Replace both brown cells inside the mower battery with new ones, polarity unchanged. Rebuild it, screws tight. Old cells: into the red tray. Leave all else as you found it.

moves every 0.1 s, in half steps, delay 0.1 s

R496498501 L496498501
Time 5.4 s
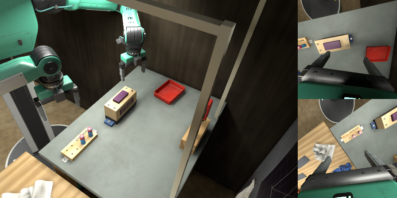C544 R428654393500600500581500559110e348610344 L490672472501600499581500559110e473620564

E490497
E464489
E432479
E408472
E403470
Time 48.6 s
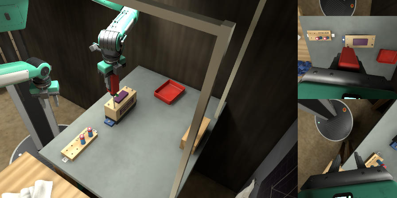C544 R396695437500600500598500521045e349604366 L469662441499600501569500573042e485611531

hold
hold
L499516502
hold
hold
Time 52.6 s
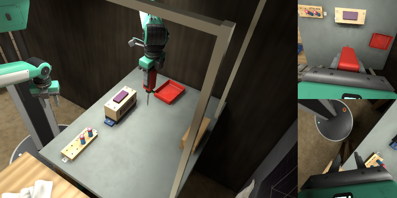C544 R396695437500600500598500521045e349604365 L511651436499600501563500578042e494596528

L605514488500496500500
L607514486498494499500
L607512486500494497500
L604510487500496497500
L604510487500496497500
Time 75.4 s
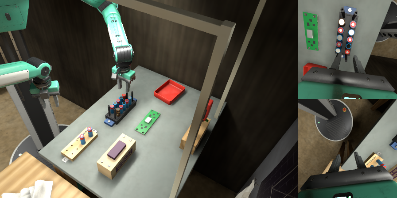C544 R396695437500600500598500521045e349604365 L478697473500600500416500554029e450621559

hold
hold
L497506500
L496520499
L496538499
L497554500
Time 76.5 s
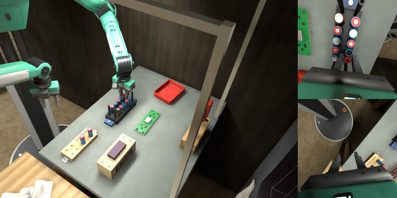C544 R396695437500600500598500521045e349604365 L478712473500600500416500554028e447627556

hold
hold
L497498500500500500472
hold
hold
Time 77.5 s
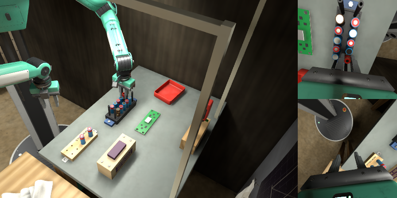C544 R396695437500600500598500521045e349604365 L478708473500600500416500554020e448626556

L499402502e522462521
L499394502e523460519
L507400504e523464513
L522418508e521470509
L548450514e523476503
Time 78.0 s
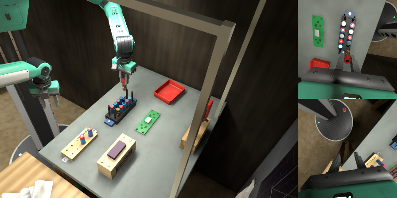C544 R396695437500600500598500521045e349604365 L479683473500600500416500554020e452616562

L576486521e525482497
L595510526e526488490
L599520527e527492486
L601522525e531494481
L599524527e533496478
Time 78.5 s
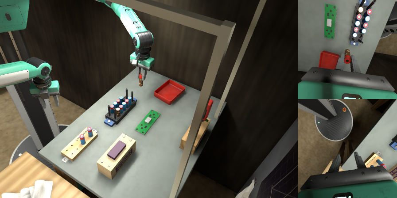C544 R396695437500600500598500521045e349604365 L503682479499600500416500554020e459612561

L599524527
L599524527
L595526526
L593532525
L576548521
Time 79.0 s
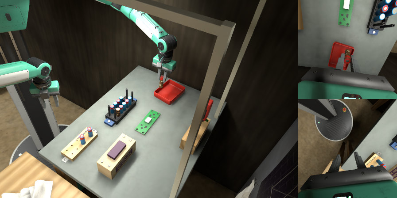C544 R396695437500600500598500521045e349604365 L531690486499600500416500554020e468612553

L551572513e525522453
L525582507
L507570504
L496552502
L494534501501502498500
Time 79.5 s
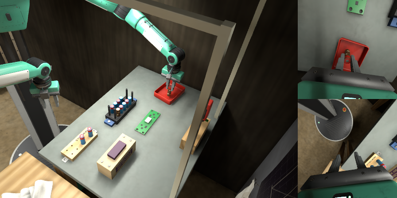C544 R396695437500600500598500521045e349604365 L541709489500600500416500554020e473618543

L494520501
L496508499
hold
hold
hold
L497504500499500502525
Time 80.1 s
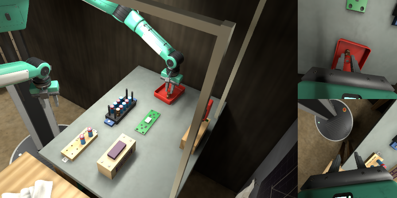C544 R396695437500600500598500521045e349604365 L541712488500600501416500555020e472621540

hold
L497500500
hold
L496486502
L496474502
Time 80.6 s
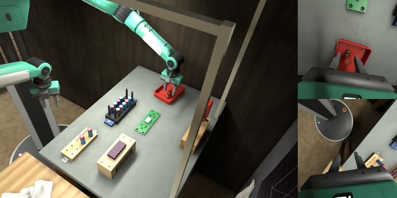C544 R396695437500600500598500521045e349604365 L541713488500600500416499555045e472621540

L496454499
L493430496
L476426485
L448442465e497478523
L427466450e491494514
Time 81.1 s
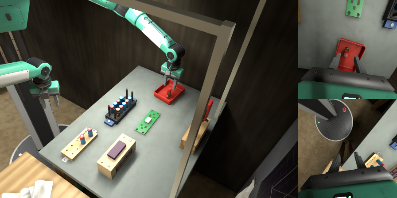C544 R396695437500600500598500521045e349604365 L539700487500600500416500555045e472615546

L417484440e489510504
L414496438e488520495
L414498438e489522491
L413498439500500500500e490524487
L413498439e491528482
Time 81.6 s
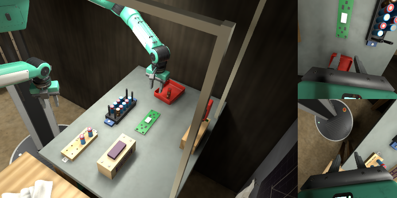C544 R396695437500600500598500521045e349604365 L518695471500600500416500555045e469617547

L413498436e492530478
L411498438
L413498439
L414498438
L414498438
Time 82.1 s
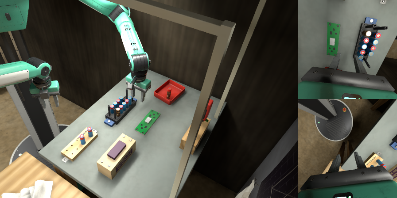C544 R396695437500600500598500521045e349604365 L494696454500600500416500554045e466626541

L413498439e486544455
L413498439e484544450
L414498438e479546447
L414498438e474548443
L413498439e470546439
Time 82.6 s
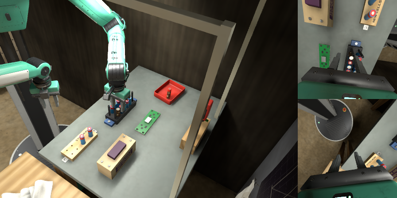C544 R396695437500600500598500521045e349604366 L471696436500600500416500554045e461638529

L413498439e467546437
L413496439e465544432
L420498443e467538437
L433500453e469528446
L453508469
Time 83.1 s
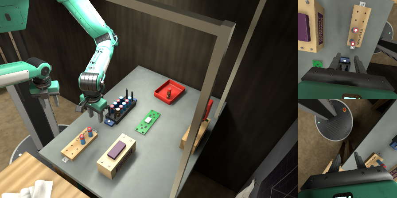C544 R396695437500600500598500521045e349604366 L448696419500600500416500554045e452650512

L476520485
L490520497
L496508499498500499500
hold
hold
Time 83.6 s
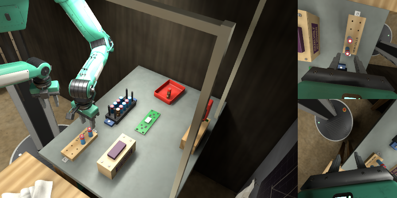C544 R396695437500600500598500521045e349604366 L442700415500600500416500554045e448653507

L497512503
L498526506
L498542506
L497550503
L497542500e497502497
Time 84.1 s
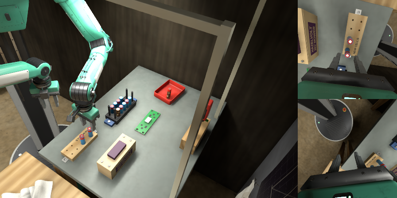C544 R396695437500600500598500521045e349604366 L442705415500600500416500554045e447653508

L497526500
L499512502500500500500
hold
hold
hold
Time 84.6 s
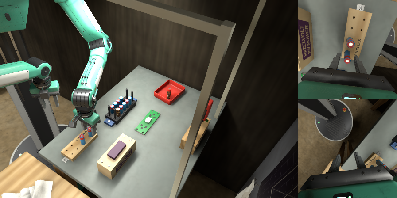C544 R396695437500600500598500521045e349604366 L442712415500600500416500554045e446654508

L497498500500500500460
L497498500500500500460
L497498500500500500460
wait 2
L499498502500500500460
L499498502500500500479
hold
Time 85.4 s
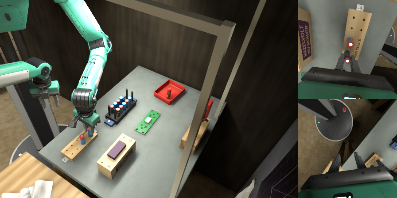C544 R396695437500600500598500521045e349604366 L442712415500600500416500554020e446654508

L497490500
L497476500
R503498497 L500450503
R512498489 L502422507
R527500476 L512414523e527484514
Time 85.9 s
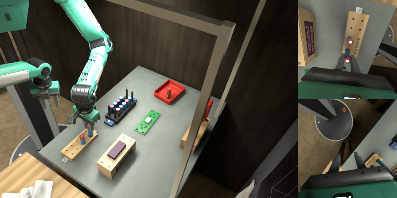C544 R397695437500600500598500521045e349604366 L442705416500600500416500554020e447653508

R547500461 L528422548e538474539
R563500451 L541438570e539464563
R571502445 L549452582e536456576
R572500440 L551462586e533448583
R571500439 L550466587
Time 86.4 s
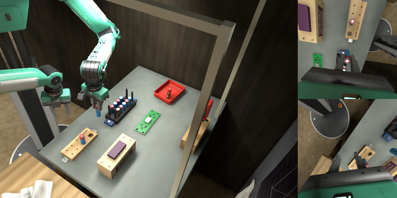C544 R413695424500600500598500521045e351601366 L453687432499600500416500554020e455645522

R572500440 L550468587
R572502440 L552472589
R564502447 L553476590
R550504458 L553476590
R533510473 L551482586
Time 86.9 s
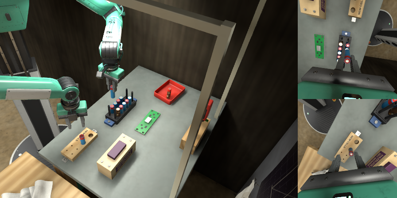C544 R432696408500600500598500521045e356600370 L467680456499600500416500555020e460627546

R514518489 L546492579e481444564
R501518496 L536518563e479464545
R498508499500500500500 L523552542e481492520
L511564522e485510503
R497498500 L502552507e490514497
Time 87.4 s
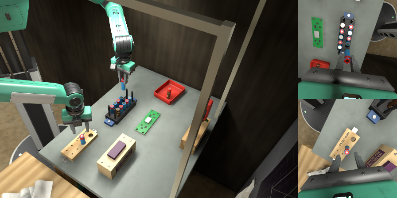C544 R436700405500600500598500521045e358603373 L478686472500600500416500555020e454615561

L497530500e497510495
hold
hold
hold
hold
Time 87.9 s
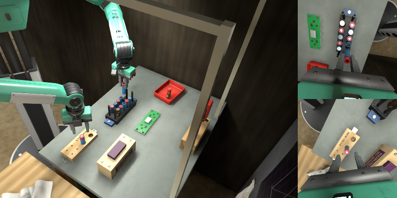C544 R436700405500600500598500521045e358603373 L478691473500600500416500555020e453617560

hold
hold
R496498499
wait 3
L497512500
L496528499498498499500
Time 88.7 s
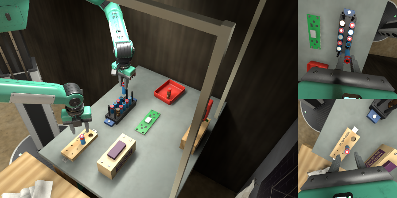C544 R435700405500600500598500521045e358603373 L478692472500600500416500555020e453617560

L496542499
L496550502
L496546502
L497534500
L497524500
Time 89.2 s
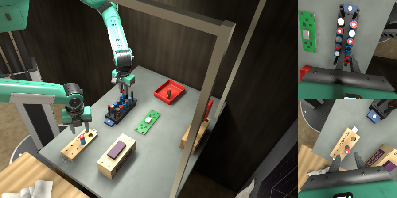C544 R435700405500600500598500521045e358603373 L478704472500600500416500554020e450623558

L497516500e505504494
hold
L497500500
hold
hold
L497508500
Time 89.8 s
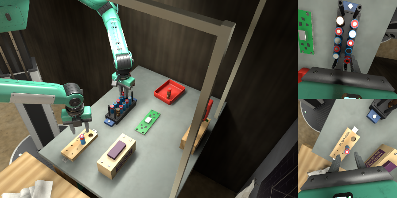C544 R435700405500600500598500521045e358603373 L478707472500600500416500554020e450624557

L497520500
L497522500499500502500
L496518502
L497508500
hold
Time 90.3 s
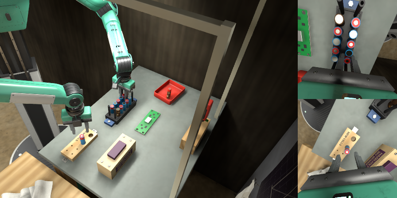C544 R435700405500600500598500521045e358603373 L478712472500600500416500554020e449626556

hold
hold
L497504500500500500510
L496504502500500500508
hold
hold
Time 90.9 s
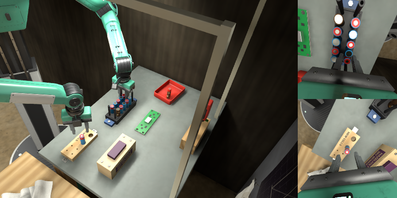C544 R435700405500600500598500521045e358603373 L478712472500600500416500554028e449626555

R497504500 L499490502
R496516502 L499474502
R496532502 L499450502
R497548503 L497422500
R497548503e496546527 L495412493e524468512
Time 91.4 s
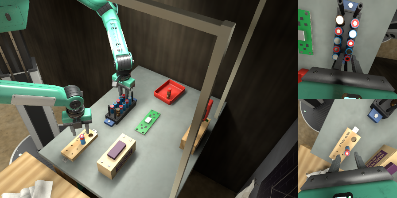C544 R435704405500600500598500521045e358605374 L478707472500600499416500554028e449624557

R497534500e489542522 L492420478
R496520499e493526515 L488442451
L481468420
L479494405
L480510411
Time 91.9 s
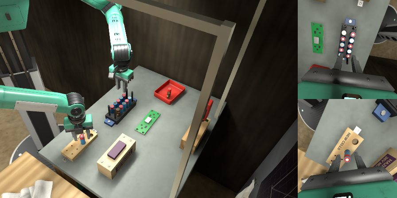C544 R435712405500600500598500521045e357613379 L475690462500600500416500554028e457624552

L484536435
L488568464
L492580488e483528476
L494570498e489518486
L497552500
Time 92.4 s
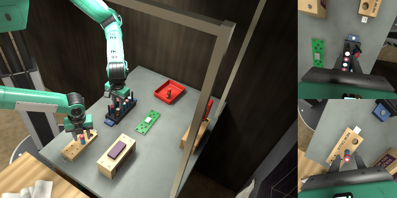C544 R435712405500600500598500521045e357613379 L472705447500600500416500554028e456637537

L497536500
L497520500
hold
R497498500
hold
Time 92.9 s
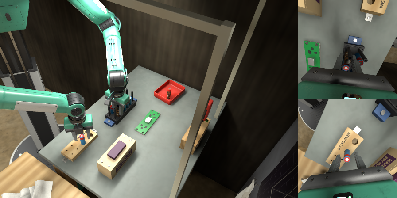C544 R435712405500600500598500521045e357613379 L472712446500600500416500554028e454638536

hold
R499498502500498500460 L497498500500500500472
R497498500500498500460
R496498502500500500460
hold
hold
